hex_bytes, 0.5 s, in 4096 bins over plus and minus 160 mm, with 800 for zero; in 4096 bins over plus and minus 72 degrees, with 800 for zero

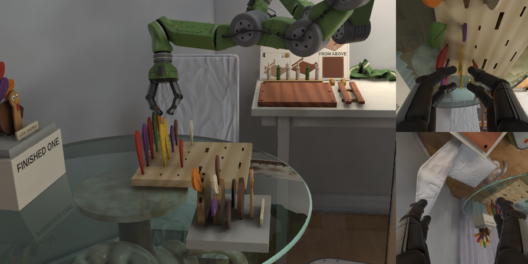R 177 321 2144, -51 83 -23, 40 0 -92, 126, tips 18 -74 147, 18 74 147, -18 74 147, -18 -74 147. L -120 468 1592, 1 94 -35, 99 -5 -12, 20, tips 19 18 147, 18 -18 147, -18 -18 146, -18 17 147. Base. Camera 651, -1 32 95, 100 3 0

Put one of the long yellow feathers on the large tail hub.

8008008008008008000008008008008008008008008008008008008008747C89497F37FC832D7D800800800800800800800800800800800800800800800
